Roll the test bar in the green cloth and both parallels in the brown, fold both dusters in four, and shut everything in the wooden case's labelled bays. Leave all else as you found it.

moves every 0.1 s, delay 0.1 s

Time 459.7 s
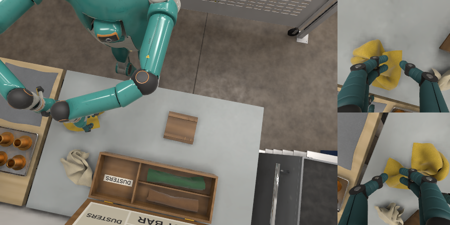C581 R367716286500600500595500532024t500479645i512520647m488520647e320656345 L404716276500600501516501401025t500521646i512480647m488480647e473655302

R502509500500518500500 L497508500
R502511500500516500500 L497510499500499500500
R501513500500514500500 L498513499
R501518500500511500500 L498518500
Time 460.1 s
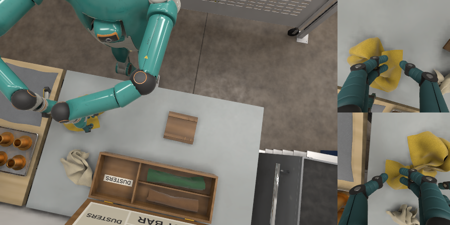C581 R368719286501600500600500507024t500479645i512520647m488520647e320658345 L402719276500600501518501402025t500521646i512480647m488480647e471657302

R501523500500507500500 L498521500
R501520500500504500500e502507499 L498518500
R500513500500503500500 L499512500
R501506500 L500506500
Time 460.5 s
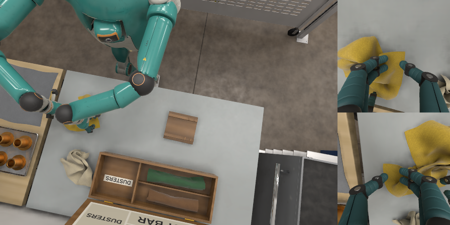C581 R368728286500600500600500495024t500479645i512520647m488520647e321662345 L401727276501600501518501402025t500521646i512480647m488480647e470661303

hold
R500501500
hold
hold
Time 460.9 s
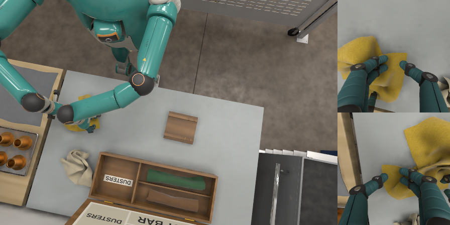C581 R369730286500600500600500493024t500479645i512520647m488520647e321663345 L401729276500600501518501402025t500521646i512480647m488480647e470662303

R500503500 L500503499499500501500
R500506500 L500506499
R500508500500500501500 L500508500
R500507499 L499507500
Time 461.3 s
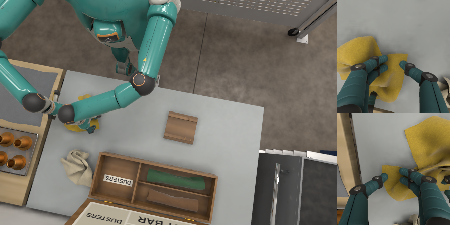C581 R368731286500600500600500493024t500479645i512520647m488520647e321663345 L401730276500600500518500402025t500521646i512480647m488480647e470662303

R500505500 L499505500
L500502500
R500500500
hold
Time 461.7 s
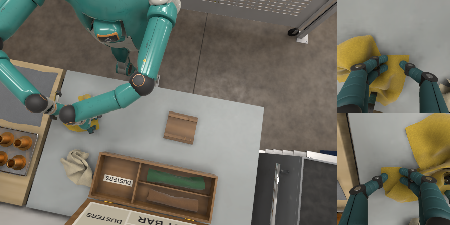C581 R368733286500600500600500493024t500479645i512520647m488520647e322664344 L401732276500600500518500402025t500521646i512480647m488480647e470664303

hold
R500501500 L500502500
R500502500 L500503500
Rm500499500 L500503500m500500499
R500502500 L500504500
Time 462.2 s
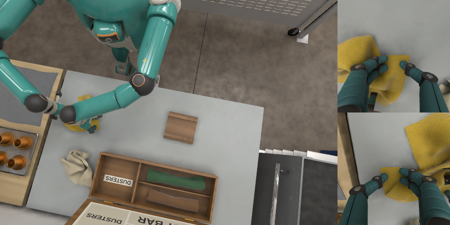C581 R369733286500600499600500493024t500479645i512520647m488520647e322665344 L401732276499600500518500402024t500521646i512480647m488481646e470664303

R500503500 Lm500499500
hold
R499503500m500501500 Lt500499500
Lm500499501
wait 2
Rt500504500i500496500m500497500 L500503500t500495500i500505500m500503501
R500503500 L500502501
R501502500t500504500i500496500 L500502502t500495500m500504500
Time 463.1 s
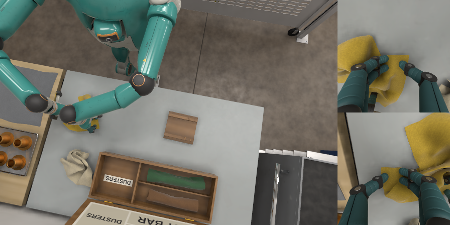C581 R369733286500600499600500493020t500481645i512518646m488518646e322665344 L401733276499600500518500402019t500519645i512482646m488482646e470664303

R502502500t500504501i500496501m500497501 L500503502t500495500i500504500m500504500
R503502500t500504501i500496501m500497501 Lt500495500i500504500m500504500
R503503500t500504500i500496500m500497500 L500502502t500495500i500504500m500504500
R502503500t500505500i500495500m500496500 L500503503t500495500i500504500m500504500
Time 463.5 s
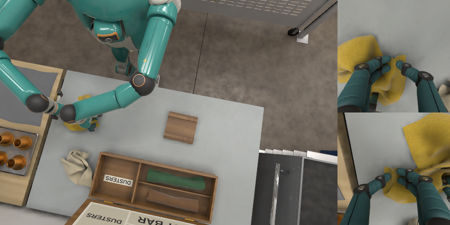C581 R370733286500600499600500493012t500485646i512514647m488515646e322665344 L401733277499600500518500402010t500513645i512486646m488486646e470664303

R502503500t500505500i500495500m500496501 L500503503t500495500i500504500m500504500
R502503500t500504500i500495500 L499503502t500496500i500504500
R502503500t500505500i500495500m500496500 L499503502500499500500t500496501i500504501m500503501
R502503500501500500500t500505500i500495500m500495500 L500503502t500496501i500504501m500503501
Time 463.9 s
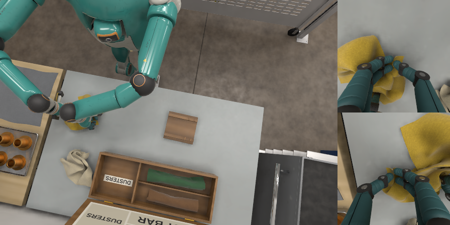C581 R371733286500600499600500493001t500491645i512508647m488510646e323665343 L401733278499600500518500402000t500507645i512491646m488491646e470664303

Rt500505500i500495500 L500503502t500495500i500504500m500504500
R501503500t500500499i500494500m500495500 Lt500500499i500506500m500505500
Rt500500499m500494500 Li500507499m500506499
Ri500498499m500494499 Lm500506499
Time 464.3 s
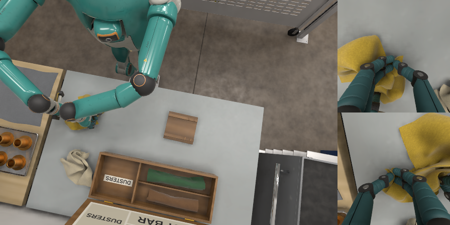C581 R371733286500600500600500494000t500491646i512505648m488507647e323665343 L401732278499600499519500402000t500507646i512495647m488493647e471664303

Rt500503499i500497499m500498499 Lt500497499i500502499m500502499
Rt500513495i500490496m500492496 Lt500487494i500508495m500508496
Rt500522489i500483491m500485492 Lt500478488i500515491m500515492
Rt500528483i500478487m500480488 Lt500472483i500521488m500520489
R500503500m500480489 Li500520489
Rt500526484i500479488 Lt500476485
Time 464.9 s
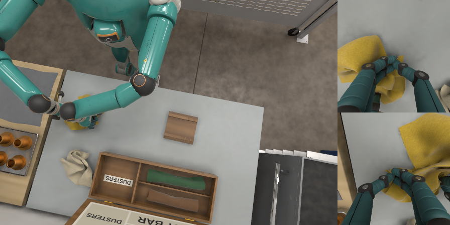C581 R371733286500600500600500493000t500492645i512503647m488504646e324665343 L401733278499600500519500402000t500505645i512498646m488495646e471664303

R500500500 L500501500i500518490
R500498500 L501498500
R499494500 L501495500
R499491500 L501492500
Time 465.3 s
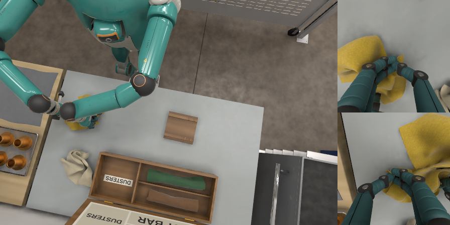C581 R371733286500600500600501493000t500492645i512502647m488504646e323665343 L401732278499600500519500402000t500504644i512499645m488499645e471664303

R499490500 L501490500
R499491500 L501491500
R499493500 L501492500
R499494500 L500493500m500513492
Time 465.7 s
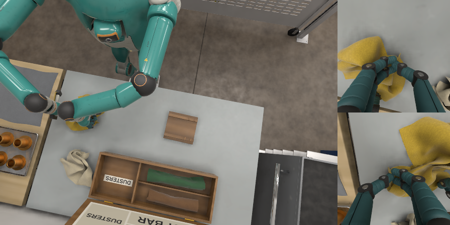C581 R371729286500600500600500493000t500492645i512502647m488504646e323663343 L401728278499600500519500402000t500504644i512499645m488501644e472661303

R500495500 L500495500
R500497500 L500497500
hold
hold
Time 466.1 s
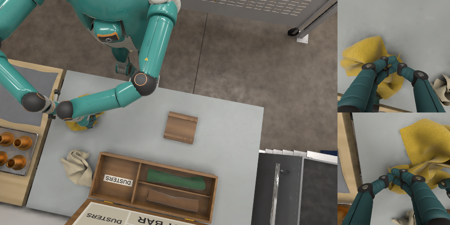C581 R371727286500600500600500493000t500492645i512502647m488504646e323662343 L401726278499600500519500402000t500504644i512499645m488501644e472660302

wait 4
L501501501
hold
R500500501 L500501500
hold
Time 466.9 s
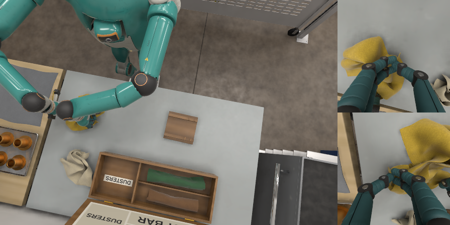C581 R371726286500600500600500493000t500492645i512502647m488504646e323662343 L402726278499600500519500402000t500504644i512499645m488501644e472660302

hold
hold
hold
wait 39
R500497499499497500500 L502497500500501500500
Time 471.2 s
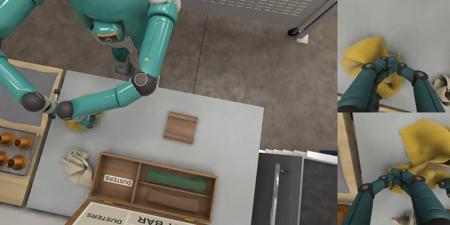C581 R371726286500600500600500493000t500492645i512502647m488504646e322662343 L401726278499600500519500402000t500504644i512499645m488501644e472660302

R500494499499492500500 L504494499499502500500
R500490499499488501500 L507490498499503500500
R501488499499485501500 L509488498499503500500
R501486498499484500500 L510486497499504500500
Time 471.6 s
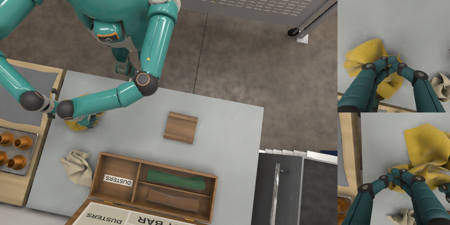C581 R371723286499600499600501506000t500492645i512502647m488504646e322660344 L404723278499600499516499401000t500504644i512499645m488501644e474659302

R501486497499483500500 L510485497498504500500
R501485497498483501500 L511484496498503500500
R502484497498483501500t500525485 L512484496499504500500
R502484497499484500500 L512484496499504499500
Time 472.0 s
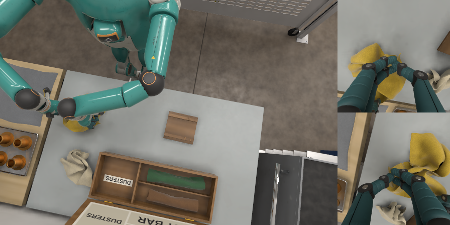C581 R371717285499600496595502531000t500493645i512502647m488504646e322657343 L408716276499600496511496401000t500504644i512499645m488501644e479655301

R502483496499484501500 L513483495499504499500
R503483496498484502500 L514483496498504500500
R505483496497484502500 L515482495497504500500
R506482496496483503500e503487498 L516481495496504500500
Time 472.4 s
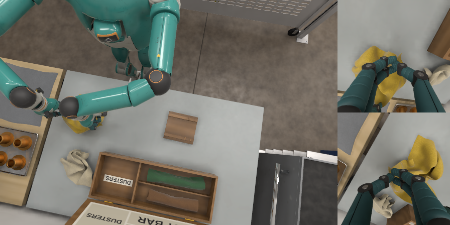C581 R372710283498600494585505553000t500493645i512502647m488504646e323654343 L414709275499600493504493400000t500504644i512499645m488501644e485651300

R507481495496484503500 L516481494496505500500
R509481494497484503500 L517482493496505500500
R511480493497484503500 L518480492496504500500
R512479493496484503500 L518479492496504500500
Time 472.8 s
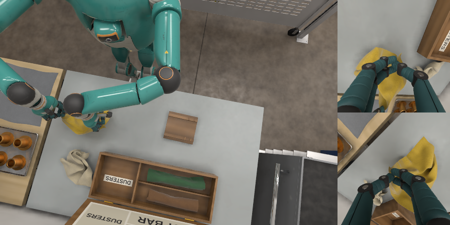C581 R376701280496599487569512572000t500493645i512502647m488504646e325649342 L421701272498599487498487401000t500504644i512499645m488501644e492646301

R512479493496484503500 L519479492496505500500
R512478493496484503500 L520479492496505500500
R512478492497485503500 L520478492495505500500t500482488i500512493m500514492
R513477491497484503500 L519476491495504500500i500510494
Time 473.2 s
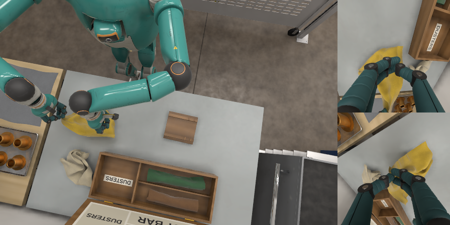C581 R381692277495598481549519585000t500493645i512502647m488504646e328645339 L430692268497598481491481402000t500499642i512506642m488500644e501641302

R514476491496485503500 L519475490496504500500
R513475491495489503500 L519475490495503500500t500491496i500502499m500507497
R514474491494492503500 L519474490494502500500
R515472490494494503500 L519472490494502501500t500492496i500501499m500507497
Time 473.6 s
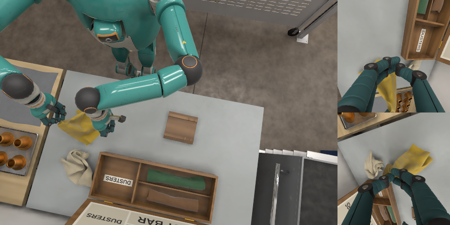C581 R387681273495596474531526591000t500493645i512502647m488504646e333640337 L438681264495596474486473405000t500499643i512505643m488499645e509636304

R516471490494495503500e516481496 L520471489494502501500t500499499i500497501m500502499
R517469489494496503500 L520470488494502500500t500502500i500494502m500499500
R517469488494496502500 L519468488493502500500t500503500
R515472489494496502500 L517471488494501501500t500503501i500494503m500499500
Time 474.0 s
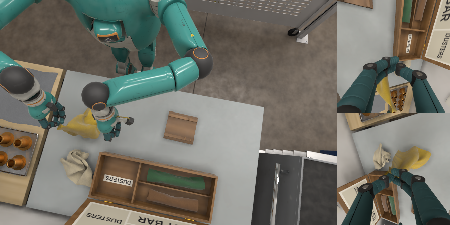C581 R393670269493594466524534591000t500493645i512502647m488504646e340633335 L445670259493594466483466408000t500500643i512503643m488498646e516631308

R513476491495497502500 L515476490495501501500t500504501i500493503
R510482493496498502500 L511482492496501500500m500499501
R507487495497498501500 L507487495
L503494497499500500500t500504501i500492503m500499501
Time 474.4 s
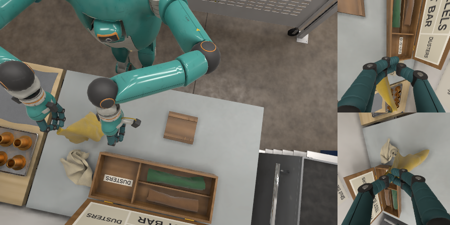C581 R398660265492591460519541589000t500493645i512502647m488504646e347628334 L451659255492591459482458411000t500501642i512503643m488497645e520628311

R500498499
Lt500505501m500498501
Li500491504
hold
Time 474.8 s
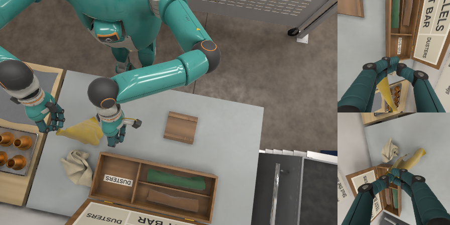C581 R399658264492591458518542589000t500493645i512502647m488504646e348627334 L452657254492591458482458411000t500501642i512504642m488497646e520628311

Lt500505501i500490504
Lm500497501
Lt500506501i500489504
Li500489505
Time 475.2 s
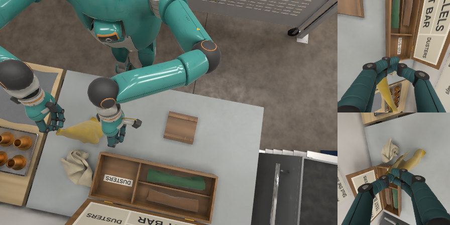C581 R399658264492590458518543589000t500493645i512502647m488504646e348627334 L452657254492591458482458411000t500502641i512504642m488497646e520628311

hold
hold
hold
hold
hold
hold
Lm500501500
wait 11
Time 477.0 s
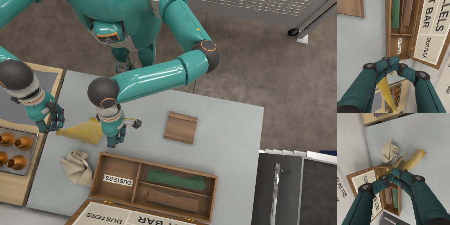C581 R399658264492591458518543589000t500493645i512502647m488504646e348627334 L452657254492591458482458411000t500502640i512504642m488495646e520628311

Lm500501499
hold
hold
Lm500501500
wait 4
Lm500502499
hold
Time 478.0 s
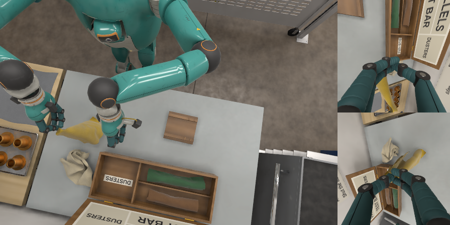C581 R399658264492591458518543589000t500493645i512502647m488504646e347627334 L452657254492591458482458411000t500503640i512504642m488496646e520628311

hold
hold
Li500488505
hold
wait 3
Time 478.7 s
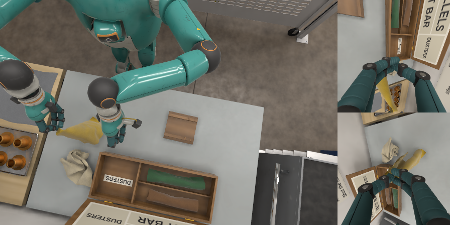C581 R399658264492591458518543589000t500493645i512502647m488504646e348627334 L452657254492591458482458411000t500503640i512504642m488496646e520628311

hold
hold
hold
hold
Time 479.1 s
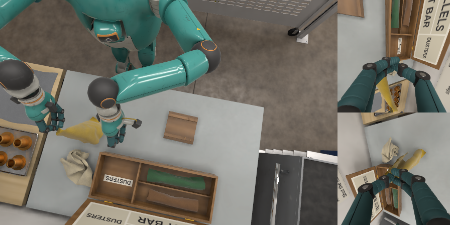C581 R399658264492591458518543589000t500493645i512502647m488504646e348627334 L452657254492591458482458411000t500503640i512504642m488496646e520628311

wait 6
Lm500502499
hold
hold
hold
hold
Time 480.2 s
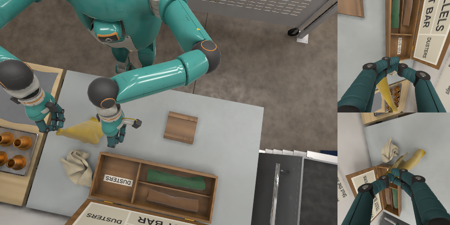C581 R399658264492591458518543589000t500493645i512502647m488504646e348627334 L452657254492591458482458411000t500503640i512504642m488496646e520628311

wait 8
Lm500502499
hold
hold
hold
hold
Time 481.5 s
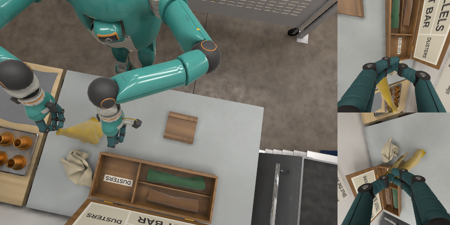C581 R399658264492591458518543589000t500493645i512502647m488504646e348627334 L452657254492591458482458411000t500503640i512504642m488496646e520628311

hold
hold
hold
hold
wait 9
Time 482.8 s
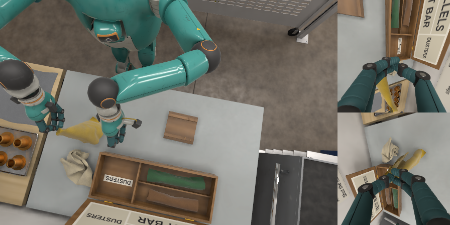C581 R399658264492591458518543589000t500493645i512502647m488504646e348627334 L452657254492591458482458411000t500503640i512504642m488496646e520628311

hold
hold
hold
hold
hold
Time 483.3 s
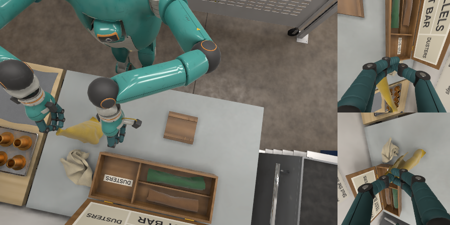C581 R399658264492591458518543589000t500493645i512502647m488504646e348627334 L452657254492591458482458411000t500503640i512504642m488496646e520628311

hold
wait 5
R500499500501503499500 L500502502500499502500
R500496500501506497500 L499505503501498504500t500509503i500484506m500499500
R501493501501510496500 L498508505502497506500t500519504i500476507m500490501
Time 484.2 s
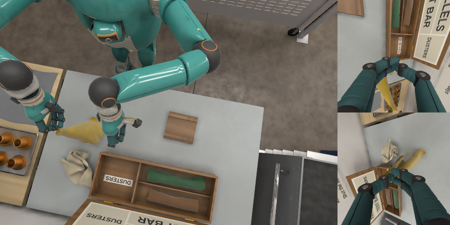C581 R399658264492591459521541589000t500493645i512502647m488504646e348627334 L452658255490590458484457411000t500503640i512504642m488496646e521628311

R501492501501513495500 L498510506502497507500t500526503i500470506m500485500
R501492501501514494500 L498510506502496508500t500526504i500473506m500483501
R500492501501514494500 L497511506502496508500t500512501i500485501m500488500
R500493501502514494500 L497511507502496508500t500503501i500494500
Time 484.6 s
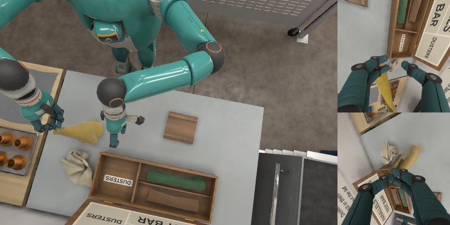C581 R399655265492592462538539584000t500493645i512502647m488504646e350625333 L451662257484590460492459409027t500525644i512479648m488484646e524631312

R500494501502514494500 L498510507502496508500t500499501
R500495501501515494500 L497510507502496509500t500498500i500500499
R500496500501515494500 L497510507502497508500t500498500i500501499
R500498500501515494500 L497510507502497507500t500498500
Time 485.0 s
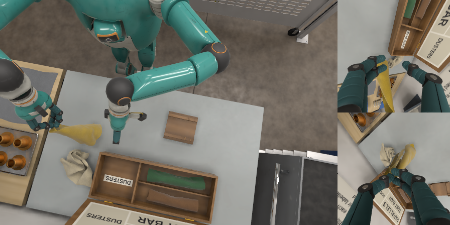C581 R399652265493594466561532573000t500493645i512502647m488503646e352624333 L449667260474589461504461408035t500527645i512474647m488477646e529634313

R500499501501514495500e502496501 L497509507503497507500i500501499
R500499501501514496500 L498510507503498507500i500501500e509503505
R500498501501515496500 L498510508502498507500t500499500i500501500
R501499502501515495500 L498510508502497507500
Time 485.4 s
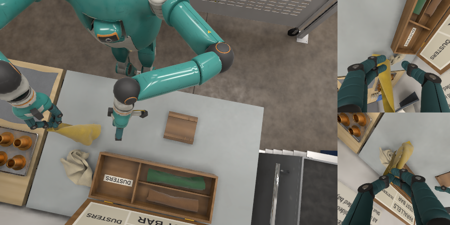C581 R399651265492595468577526558000t500493645i512502647m488503646e353623333 L448671263467587464511465407032t500526645i512475647m488477646e533636315

R501499501501515495500 L498511508503497507500i500501500
R500499501502515495500 L497510507503498507500t500499501i500501500
R500499501502515496500 L497510507502498507500
R500499501501515496500 L498510508502498507500
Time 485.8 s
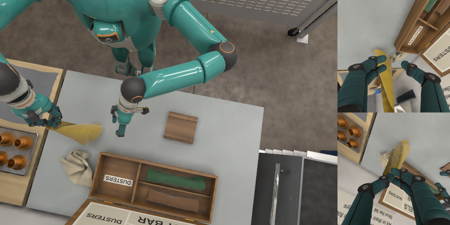C581 R400651266493596472590518540000t500493645i512502647m488503646e355623333 L447675266460585465518470406031t500525645i512476647m488477646e537639317

R500499501501515496500 L498509508502498506500
R500499501501515495500 L498510508503498506500
R500499501501515495500 L497510508503498507500
R500500501501515496500 L497509507502497507500
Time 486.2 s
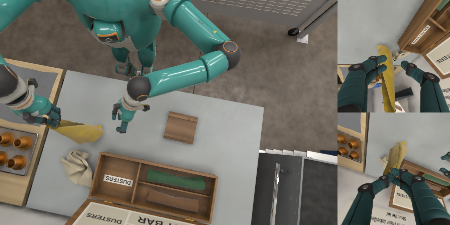C581 R400650267494597475598511519000t500493645i512502647m488502646e356623332 L446679270453582467524475406031t500524646i512477647m488477646e540642319

R501500501501514496500 L498508507502497507500
R501499501501514496500 L497508507502498507500
R500500501501515495500 L497508507503498506500
R500500500501515495500 L497507506503498506500
